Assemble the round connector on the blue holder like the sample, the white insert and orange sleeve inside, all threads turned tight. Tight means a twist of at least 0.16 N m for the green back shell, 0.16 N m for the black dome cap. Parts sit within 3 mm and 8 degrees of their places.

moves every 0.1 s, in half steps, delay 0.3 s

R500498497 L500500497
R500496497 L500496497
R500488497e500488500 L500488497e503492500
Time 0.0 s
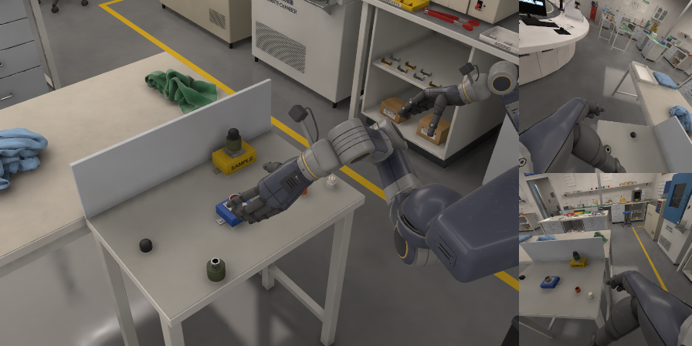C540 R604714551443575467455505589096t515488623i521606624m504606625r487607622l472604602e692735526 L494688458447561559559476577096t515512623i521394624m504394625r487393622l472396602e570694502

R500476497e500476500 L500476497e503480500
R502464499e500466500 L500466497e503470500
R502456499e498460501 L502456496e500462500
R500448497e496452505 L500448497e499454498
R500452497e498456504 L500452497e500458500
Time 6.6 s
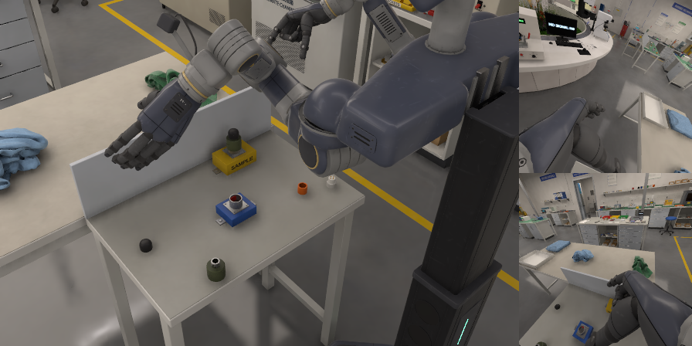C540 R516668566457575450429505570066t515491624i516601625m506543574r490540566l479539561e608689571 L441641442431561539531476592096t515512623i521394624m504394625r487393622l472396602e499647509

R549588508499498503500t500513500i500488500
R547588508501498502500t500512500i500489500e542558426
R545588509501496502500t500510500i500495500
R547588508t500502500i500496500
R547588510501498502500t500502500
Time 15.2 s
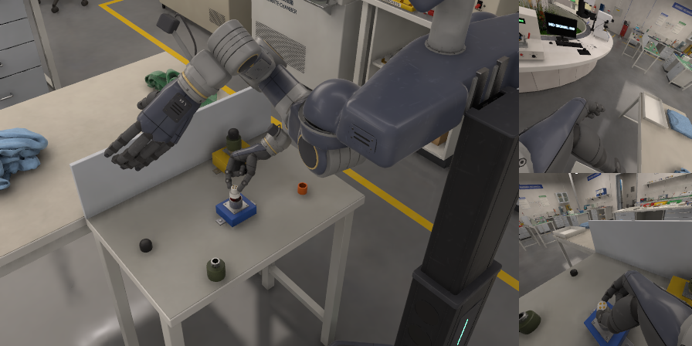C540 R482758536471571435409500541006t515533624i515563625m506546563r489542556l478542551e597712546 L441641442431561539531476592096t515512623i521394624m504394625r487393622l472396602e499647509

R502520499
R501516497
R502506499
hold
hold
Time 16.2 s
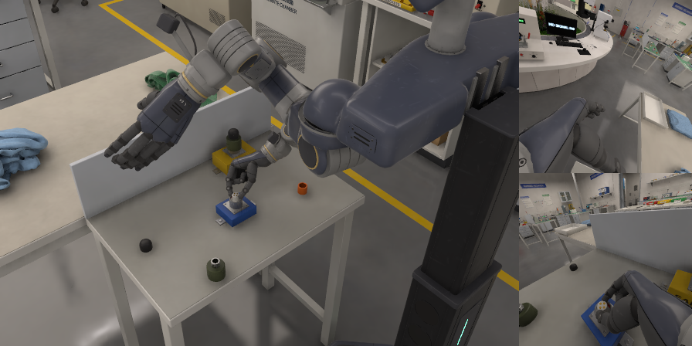C540 R482764536473571435408500539007t515532624i515563625m506546563r489542556l478542551e595712544 L441641442431561539531476592096t515512623i521394624m504394625r487393622l472396602e499647509

R504492499t500492500i500508500m500500502r500499502l500499501
R514480506t500489500i500509500m500498506r501497503l501498505
R530470514i500507500m500498507r500499506l500499503
R557476528500506500500i500504500m500499508r500499504l501499505e558512496
R584488541500514500500r500500503l501499504e581524477
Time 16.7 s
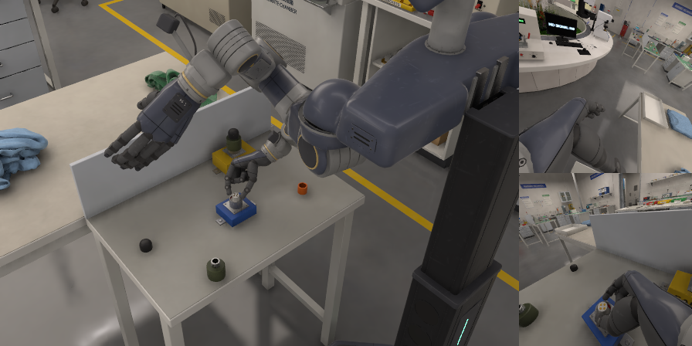C540 R483763536473571435408500539017t515525624i515570625m506545564r490541557l478541552e596712544 L441641442431561539531476592096t515512623i521394624m504394625r487393622l472396602e499647509

R599498546498518501500m500500504r500500502e583530451
R599504548498520501500r500500502l501499502 L504498499
R599508548500520500500r500500502l500500502
R597508549500518500500r500500502
R597510549500518500500r500500502
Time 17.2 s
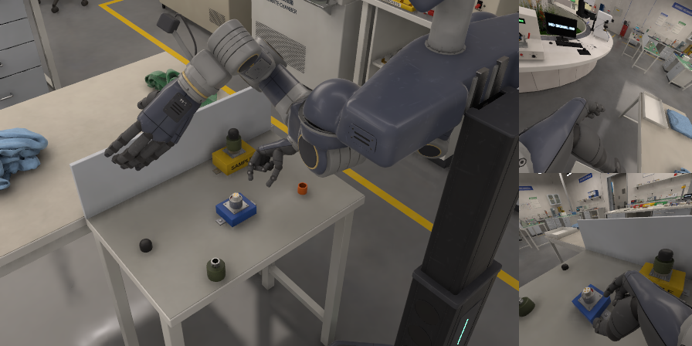C540 R502759546465570438413500549026t515518624i515575625m506544573r490540563l479539558e613717539 L441641442431561539531476592096t515512623i521394624m504394625r487393622l472396602e499647509

R599512548498518501500
R598514545497518499500
R590520541499518498500
R562530522500514500500
R530536503500510500500
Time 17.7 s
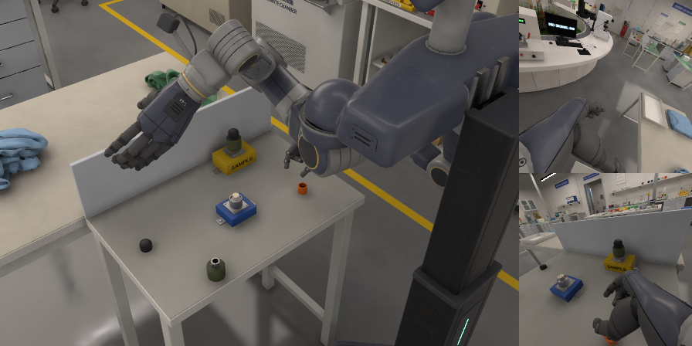C540 R528762561453570446424499565026t515518624i515576625m506543574r490540566l478539560e620723513 L441641442431561539531476592096t515512623i521394624m504394625r487393622l472396602e499647509

R511524494
hold
hold
hold
R495510491
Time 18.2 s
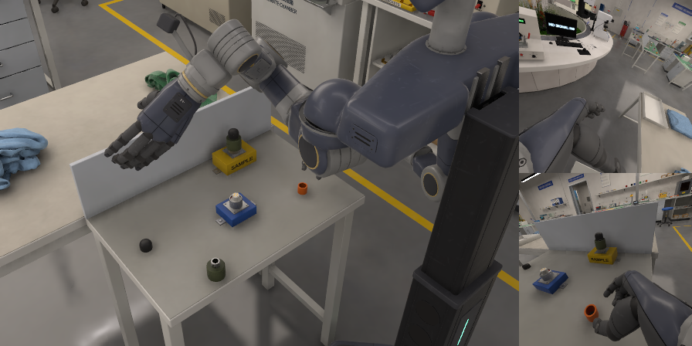C540 R539768565448570451431499572026t515518624i515576625m506543574r490540566l478539560e613724502 L441641442431561539531476592096t515512623i521394624m504394625r487393622l472396602e499647509

R484524484
R478530478
R477532474
R481526479
R487518485
R495508491
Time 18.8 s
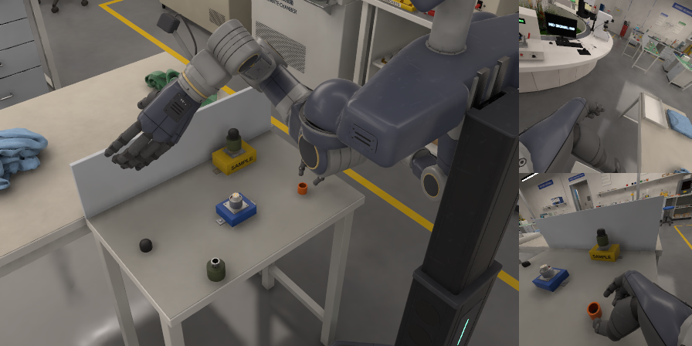C540 R536773562448570451431500572026t515518624i515576625m506543574r490540566l478539560e613724501 L441641442431561539531476592096t515512623i521394624m504394625r487393622l472396602e499647509

R499502496500502500500
hold
hold
Rt500504500i500496500
Rt500505500i500495500
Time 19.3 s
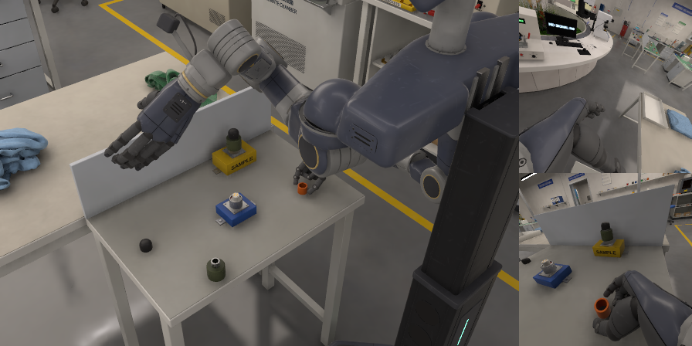C540 R532777559448570451431500572026t515518624i515576625m506543574r490540566l478539560e613724500 L441641442431561539531476592096t515512623i521394624m504394625r487393622l472396602e499647509

Rt500505500i500495500
Rt500504500i500495500
Rt500504500i500495500
Rt500504500i500495500
Rt500504500i500495500
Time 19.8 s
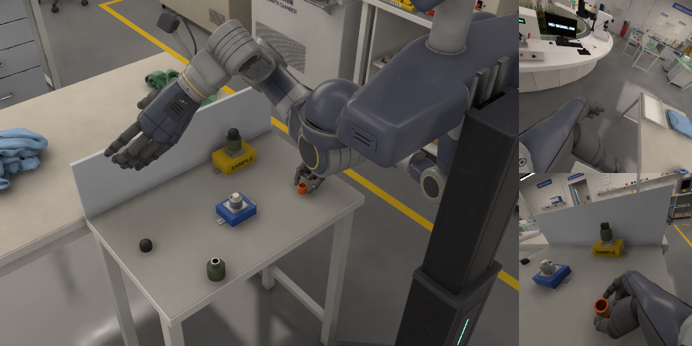C540 R532777559448570451431500573019t515523624i515571625m506543574r490540566l478539560e613724500 L441641442431561539531476592096t515512623i521394624m504394625r487393622l472396602e499647509

Rt500501500i500499500
Rt500505498i500494498m500500499r500501499l500500499
Rt501511497i502489497m500500497r500500497l501500497
R502496499t501514496i502486496
R502478499m500500497r500500497
R499458496t501514497m500500497r500500497l501500497
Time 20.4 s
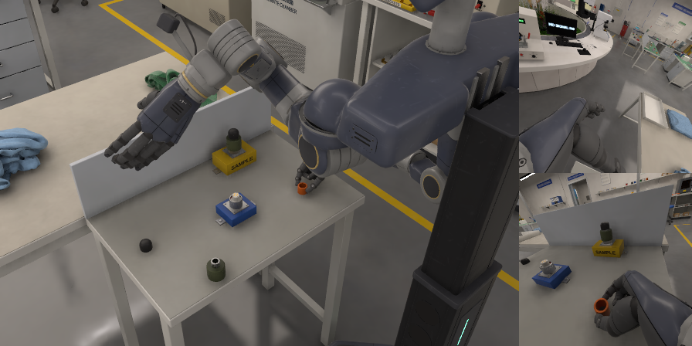C540 R532777559448570451431500573014t515526624i515566626m506544574r490540566l478539560e613724500 L441641442431561539531476592096t515512623i521394624m504394625r487393622l472396602e499647509

R482440489m500500497e484498482
R462432479i502487496m500500497r500500497e490498488
R440440469m500500497r500501497l500500498e508500504
R421456462e530504535
R414470460m500500497r500501498l500501498e556506583
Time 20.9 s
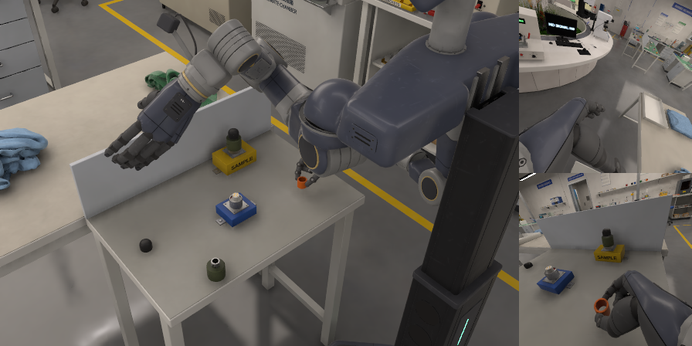C540 R531769558448570451432500573013t515527624i515565625m507544569r490540561l479539555e610723497 L441641442431561539531476592096t515512623i521394624m504394625r487393622l472396602e499647509

R413480458500500500500e562498631
R418488459e533486643
R411482459m500501498r499501499l500501499e484482616
R411486459e452482580
R411488457
